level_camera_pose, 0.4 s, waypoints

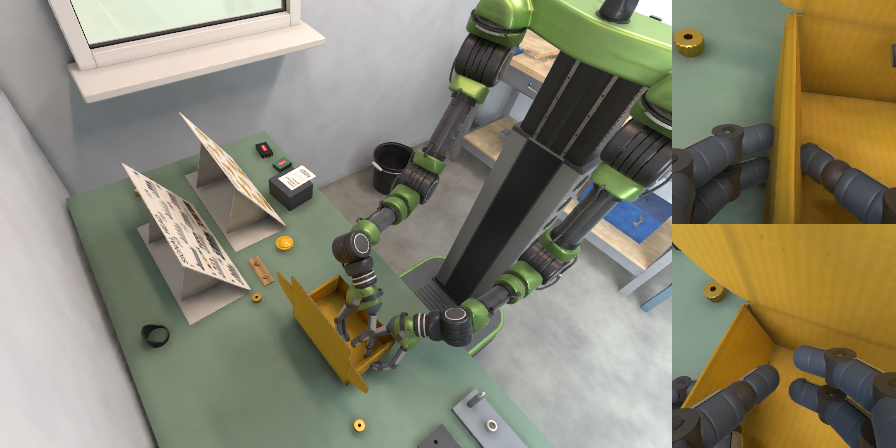R 109 919 398, -24 75 -62, -92 4 40, 7, tips 0 -12 146, 12 14 146, -12 10 147. L 174 986 373, -67 61 -42, -61 -12 78, 12, tips 0 16 143, 12 -13 144, -12 -13 144. Base. Camera 1829, 6 76 64, 100 -8 0
R527730349476575438408504540007t500500500i500500500m500500500 L543746343433561458439488578012t500500500i500500500m500500500 B500500500

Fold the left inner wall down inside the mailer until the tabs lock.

R536728336500557418400500500000t500506500i500493500m500494500 L543746343433561458439488578000t500478489i500515494m500519491
